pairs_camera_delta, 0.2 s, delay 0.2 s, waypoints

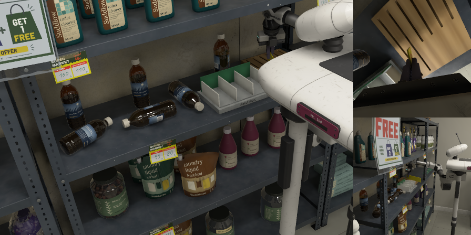R 417 -278 1810, 11 72 69, 99 -12 -4, 3. Base. Camera 1881, -10 -84 -54

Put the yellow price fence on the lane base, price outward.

position x=+10 y=+53 z=-85 rotation rx=+1.5 ry=+20.2 rz=+13.0 grip=-3 | base forward=+0 left=+0 turn_left=+0.0
